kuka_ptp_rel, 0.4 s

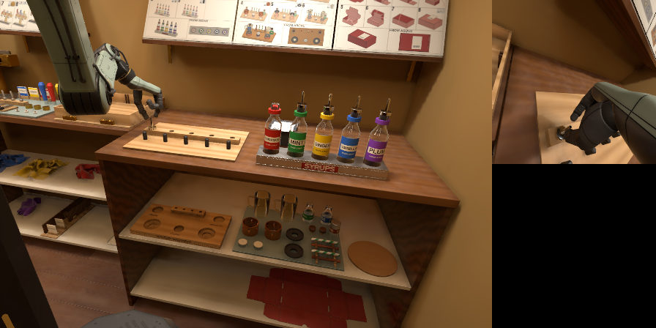R joints -59 15 89 -37 -87 64, 468 410 94, 5 -1 -100, 99 -16 5, 9, tips 19 36 149, 21 77 150, 8 52 90, -13 48 80. Torso joints 787. Base. Camera -76 -617 439, 66 60 -45, 69 -72 4

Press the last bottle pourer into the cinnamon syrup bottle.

PTP_REL {A1 -0.05, A2 -0.29, A3 -4.21, A4 -0.25, A5 3.58, A6 2.71}
GRIP(9.3)
